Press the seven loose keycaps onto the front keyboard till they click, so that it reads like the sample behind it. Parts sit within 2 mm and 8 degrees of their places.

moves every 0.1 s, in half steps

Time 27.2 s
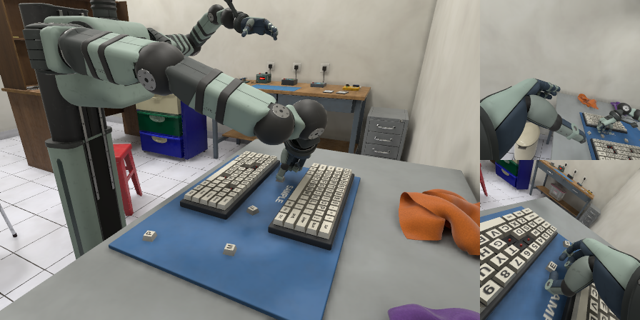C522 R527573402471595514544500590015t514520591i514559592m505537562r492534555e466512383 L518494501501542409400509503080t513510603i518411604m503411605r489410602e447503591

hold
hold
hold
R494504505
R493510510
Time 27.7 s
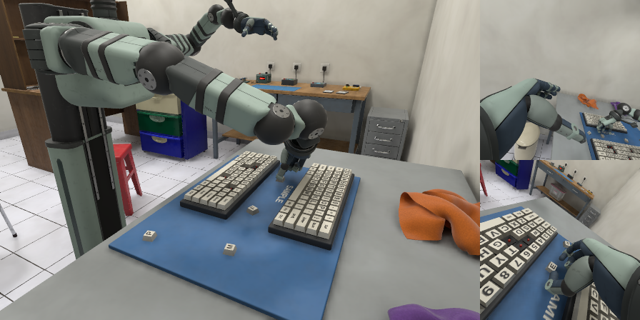C522 R527574403471594514544500590015t514520591i514559592m505537562r492534555e467512383 L518494501501542409400509503080t513510603i518411604m503411605r489410602e447503591

R493510508
R493510503
R496506502
hold
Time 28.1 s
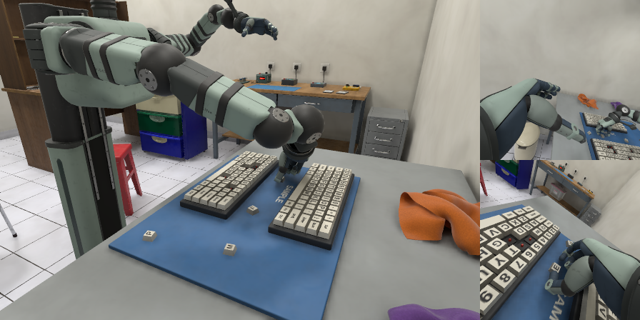C522 R526576404471594514544500590015t514520591i514559592m505537562r492534555e467512384 L518494501501542409400509503080t513510603i518411604m503411605r489410602e447503591

hold
hold
Rt500504500i500496500
Rt501505500i501494500
hold
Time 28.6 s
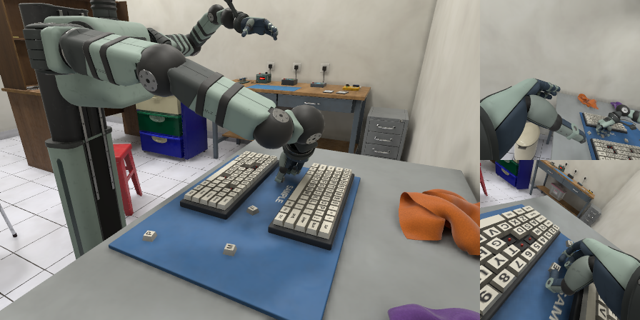C522 R526576404471594514544500590010t514523591i515555592m505537562r492534555e467513384 L518494501501542409400509503080t513510603i518411604m503411605r489410602e447503591

Ri501494500
Rt500502500i500494500
Ri501494500
Rt500502500i501494500
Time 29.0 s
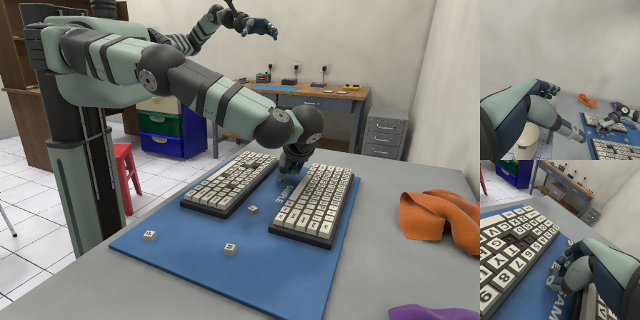C522 R526576404471595514544500590005t515525591i515549593m505537562r492534555e467513384 L518494501501542409400509503080t513510603i518411604m503411605r489410602e447503591

Rt499499499i500499499
Rt500500499i500499498r500500499
Rm500500499
Rt500502499i500498499r500500498
